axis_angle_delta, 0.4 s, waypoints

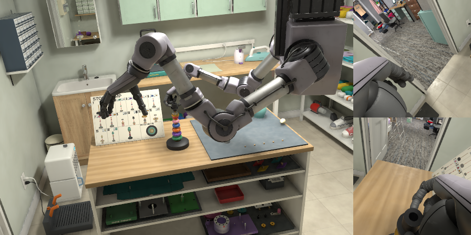R 604 -319 240, -10 36 -93, 99 14 -5, 19, tips 15 23 108, 23 70 109, 5 43 73, -11 40 66, -27 38 59. L 592 424 535, 0 0 -100, -100 0 0, 96, tips 15 12 123, 26 -105 124, 5 -106 125, -16 -106 122, -40 -102 103. Base. Camera 253 1270 901, 19 -89 -41, -98 -18 -8

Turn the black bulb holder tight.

right position: 0.0 0.2 0.2; rotation: 0.01 0.00 1.00 40.9; gripper: 1.2; thumb: 0.0 0.4 0.0; index: 0.0 -0.4 0.0; middle: 0.0 0.0 0.1; ring: 0.0 0.0 0.0; little: 0.0 0.0 0.0
left position: 0.0 0.1 0.0; rotation: 0.56 -0.80 0.20 0.1
base: 0.0 0.0 0.0
